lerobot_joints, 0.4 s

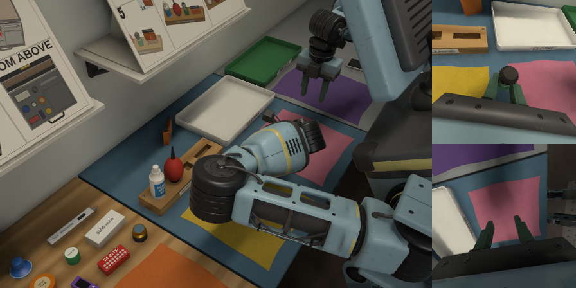R joints 146 49 -97 120 -72 92 -18, 431 -203 928, -1 0 -100, -100 1 1, 44. L joints 127 21 -103 127 39 -80 -83, 487 0 833, 67 -23 -71, -31 -95 1, 23. Torso joints 296. Base. Camera 152 754 1574, 40 -63 -66, -83 -55 3
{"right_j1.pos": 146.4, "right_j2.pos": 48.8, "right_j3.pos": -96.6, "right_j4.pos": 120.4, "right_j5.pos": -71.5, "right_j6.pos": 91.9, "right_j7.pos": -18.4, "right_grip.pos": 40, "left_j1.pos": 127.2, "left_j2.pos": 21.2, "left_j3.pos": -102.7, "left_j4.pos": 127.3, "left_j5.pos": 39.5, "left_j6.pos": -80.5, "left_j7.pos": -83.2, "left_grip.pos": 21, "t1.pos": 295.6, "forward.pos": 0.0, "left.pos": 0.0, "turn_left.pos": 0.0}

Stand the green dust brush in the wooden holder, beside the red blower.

{"right_j1.pos": 146.4, "right_j2.pos": 48.9, "right_j3.pos": -96.6, "right_j4.pos": 120.4, "right_j5.pos": -71.5, "right_j6.pos": 91.9, "right_j7.pos": -18.4, "right_grip.pos": 40, "left_j1.pos": 131.0, "left_j2.pos": 28.7, "left_j3.pos": -101.6, "left_j4.pos": 124.1, "left_j5.pos": 44.5, "left_j6.pos": -77.3, "left_j7.pos": -87.5, "left_grip.pos": 16, "t1.pos": 295.5, "forward.pos": -0.1, "left.pos": -0.1, "turn_left.pos": 0.0}
